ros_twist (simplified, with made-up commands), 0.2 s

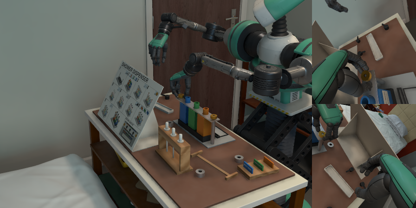R 420 -389 1056, 0 0 -100, 86 50 0, 37, tips 15 21 124, 24 73 125, 6 73 125, -10 40 67, -21 39 60. L 431 -167 965, 0 0 -100, -30 96 0, 27, tips 15 -26 124, 24 -67 126, 6 -69 125, -10 -40 66, -22 -39 60. Base. Camera 1270 1227 1627, -42 -82 -40, -89 46 -1

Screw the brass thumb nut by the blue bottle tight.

right_twist: {linear: {x: 0.000, y: 0.000, z: 0.000}, angular: {x: 0.00, y: 0.00, z: 0.00}}
right_gripper: {position: 0.037}
right_thumb: {thumb_x: 0.000, thumb_y: 0.000, thumb_z: 0.000}
right_index: {index_x: 0.000, index_y: 0.000, index_z: 0.000}
right_middle: {middle_x: 0.000, middle_y: 0.000, middle_z: 0.000}
right_ring: {ring_x: 0.000, ring_y: 0.000, ring_z: 0.000}
right_little: {little_x: 0.000, little_y: 0.000, little_z: 0.000}
left_twist: {linear: {x: 0.000, y: 0.000, z: 0.000}, angular: {x: 0.00, y: 0.00, z: 0.00}}
left_gripper: {position: 0.019}
left_thumb: {thumb_x: 0.000, thumb_y: -0.012, thumb_z: 0.000}
left_index: {index_x: 0.000, index_y: 0.026, index_z: 0.000}
left_middle: {middle_x: 0.000, middle_y: 0.020, middle_z: 0.000}
left_ring: {ring_x: 0.000, ring_y: 0.000, ring_z: 0.000}
left_little: {little_x: 0.000, little_y: 0.000, little_z: 0.000}
cmd_vel: {linear: {x: 0.000, y: 0.000}, angular: {z: 0.00}}
